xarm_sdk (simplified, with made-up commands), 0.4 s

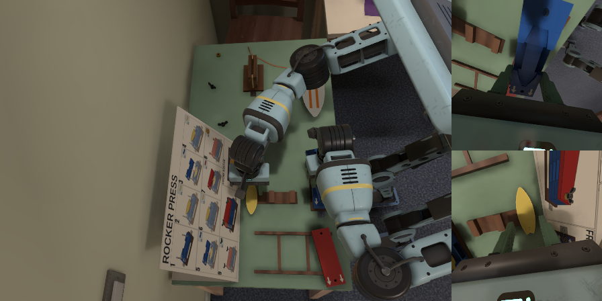R 619 6 51, 3 17 -99, 98 -18 0, 46. L 411 34 107, 3 12 -99, -100 -3 -3, 51. Base. Camera 617 366 1093, 5 -44 -90, -98 14 -12
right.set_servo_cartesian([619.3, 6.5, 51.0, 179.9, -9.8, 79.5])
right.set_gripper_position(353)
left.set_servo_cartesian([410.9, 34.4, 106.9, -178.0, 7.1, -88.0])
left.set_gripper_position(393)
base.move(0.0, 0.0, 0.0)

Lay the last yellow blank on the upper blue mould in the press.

right.set_servo_cartesian([620.9, 19.3, 45.9, 179.5, -9.3, 79.6])
left.set_servo_cartesian([411.0, 34.6, 107.3, -179.8, 6.9, -100.1])
left.set_gripper_position(314)
